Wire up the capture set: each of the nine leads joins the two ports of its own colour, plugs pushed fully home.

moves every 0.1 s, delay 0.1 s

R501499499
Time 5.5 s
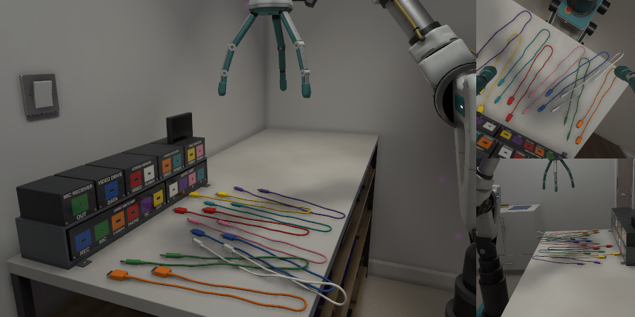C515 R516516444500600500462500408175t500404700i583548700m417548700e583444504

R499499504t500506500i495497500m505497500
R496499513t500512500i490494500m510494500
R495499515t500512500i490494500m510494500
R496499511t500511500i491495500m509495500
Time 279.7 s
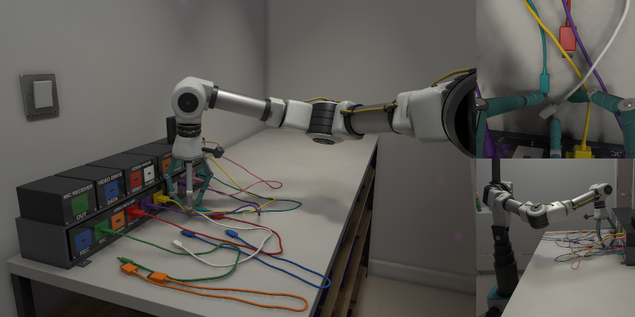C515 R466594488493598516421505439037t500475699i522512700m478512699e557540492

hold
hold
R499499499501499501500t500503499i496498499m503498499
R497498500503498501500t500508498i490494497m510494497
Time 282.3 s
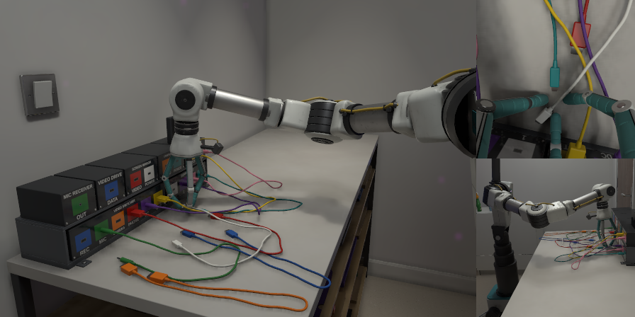C515 R464594488493599510433503426017t500485700i513508700m488507699e557540492

Rt500505500i495497500m504497500
Rt500505500m504497500
Rt500506500i495497500m504498500
Ri495497500m504498500
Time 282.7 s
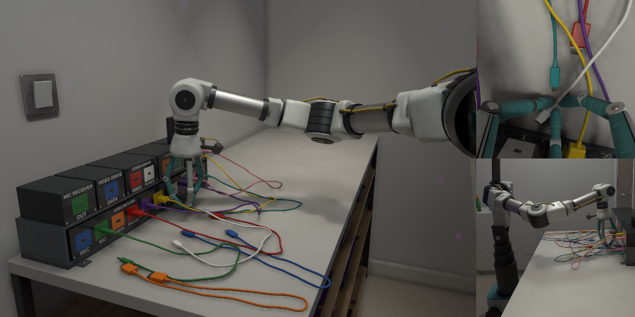C515 R464594488493599510433503426008t500490700i509505700m492505700e557540492

Rt500506500i494497500m500500499
Rt500501499i493496499m500499499
Ri492495498
Ri492495498
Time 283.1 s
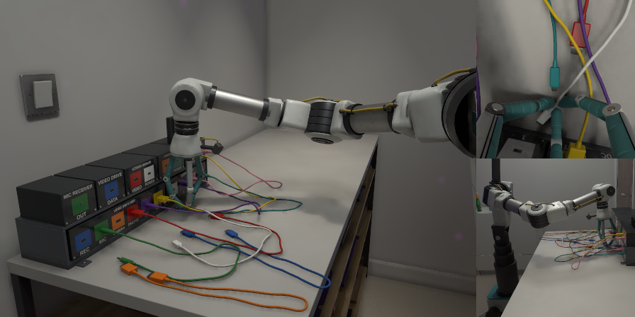C515 R464594488493599510433503426005t500491701i507504701m492506700e557540492

Rt500506498i494496497m503498499
Rt500512496i487492494m511493496
Rt500518493i479488489m518489492
Rt500520492i477486488m520488490
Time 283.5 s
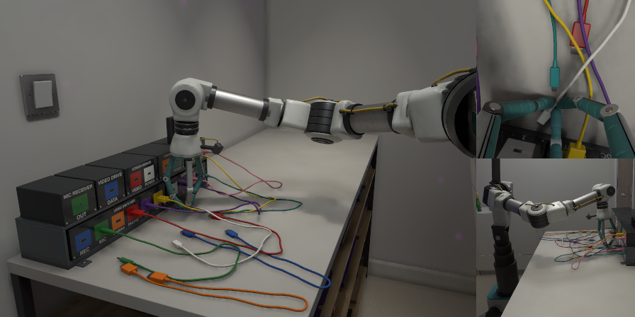C515 R464594488493599510433503426002t500492700i505503701m494505699e557540492

hold
Rt500514495i483490492m508493496
Rt500510497i488493495m503496498
hold
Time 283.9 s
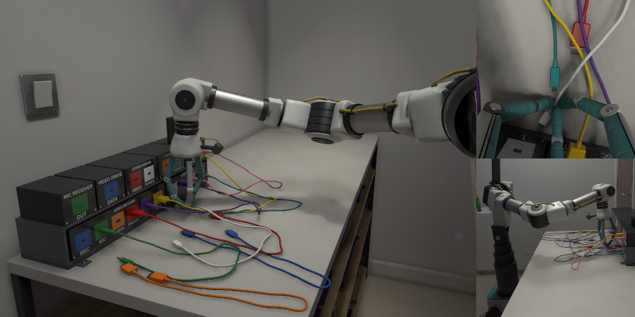C515 R464594488493599510433503426000t500492700i505503700m498504697e557540492

hold
hold
hold
R500500499
hold
